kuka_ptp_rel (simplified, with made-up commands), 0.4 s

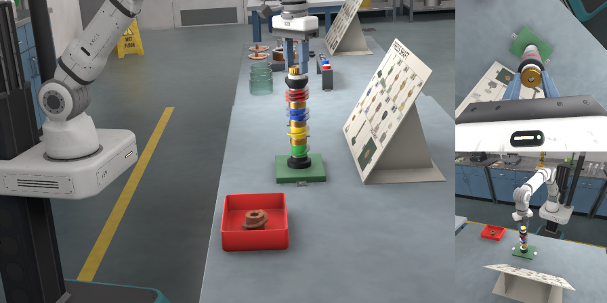R joints 0 36 59 0 84 -55, 700 1 1046, 1 0 -100, -82 57 -1, 37. Torso joints 396. Camera 1006 -1502 1383, -29 90 -33, 96 29 -7

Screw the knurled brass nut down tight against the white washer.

PTP_REL {A1 -0.07, A2 0.19, A3 -0.29, A4 -0.26, A5 0.20, A6 47.30}
GRIP(20.2)
